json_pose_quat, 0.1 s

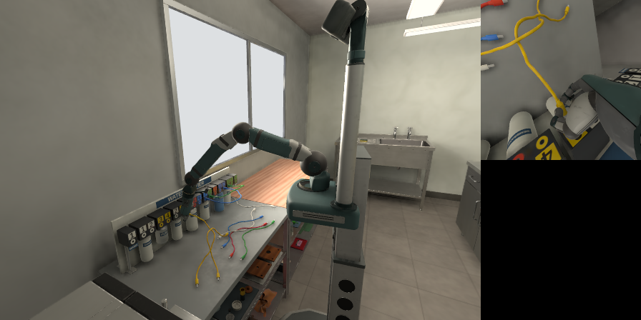R 707 55 175, 39 -55 -74, 1 80 -60, 2, tips 19 35 106, 19 59 107, 6 45 62. Base. Camera -1 1002 768, 36 -90 -25, -93 -37 -4
{"arm": {"position": [0.707, 0.055, 0.175], "rotation": [0.190, -0.059, 0.930, -0.308], "gripper": 0.002, "thumb": [0.019, 0.035, 0.106], "index": [0.019, 0.059, 0.107], "middle": [0.006, 0.045, 0.062]}, "base": [0.000, 0.000, 0.000]}

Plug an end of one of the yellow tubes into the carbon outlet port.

{"arm": {"position": [0.710, 0.053, 0.174], "rotation": [0.172, -0.032, 0.936, -0.306], "gripper": 0.000, "thumb": [0.019, 0.044, 0.102], "index": [0.020, 0.050, 0.102]}}
